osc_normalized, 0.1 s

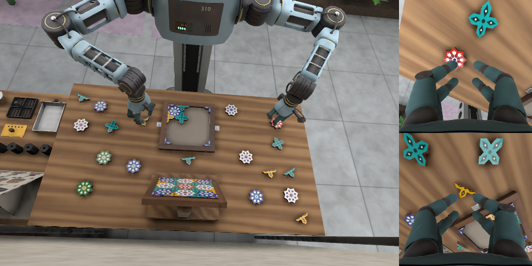R 418 -188 81, 0 0 -100, -83 56 0, 26, tips 19 -21 131, 19 21 131, -19 21 131, -19 -21 131. L 385 384 73, 0 0 -100, 55 -84 0, 27, tips 19 21 131, 19 -22 131, -19 -22 131, -19 21 131. Base. Camera 862 -6 897, -42 6 -91, -3 100 8

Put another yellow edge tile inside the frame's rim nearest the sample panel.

[0.007, 0.002, -0.008, 0.000, 0.000, 0.000, 0.52, 0.000, 0.000, 0.000, 0.000, 0.000, 0.000, 0.000, 0.000, 0.000, 0.000, 0.000, 0.000, 0.000, 0.000, 0.000, 0.000, 0.000, 0.000, 0.52, 0.000, 0.000, 0.000, 0.000, 0.000, 0.000, 0.000, 0.000, 0.000, 0.000, 0.000, 0.000, 0.000, 0.000, 0.000]
